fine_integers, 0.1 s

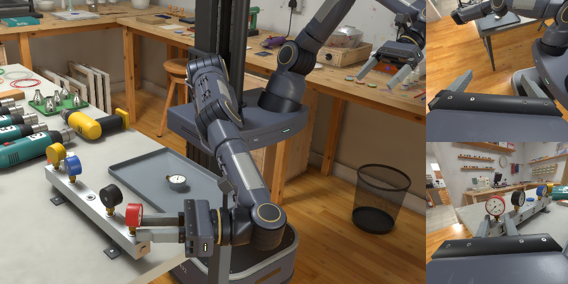R 511 -678 70, -53 -85 1, -85 53 1, 30. L 463 64 215, -14 -74 -66, -96 27 -11, 110. Camera 1061 -972 545, -70 56 -44, 61 79 5
51144,-67827,6989,7862,-14157,7831,3045,46262,6430,21537,14085,-19674,7604,11000

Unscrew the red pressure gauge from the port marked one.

50808,-68396,6950,7879,-14157,7838,3045,46292,6429,21515,14077,-19680,7622,11000
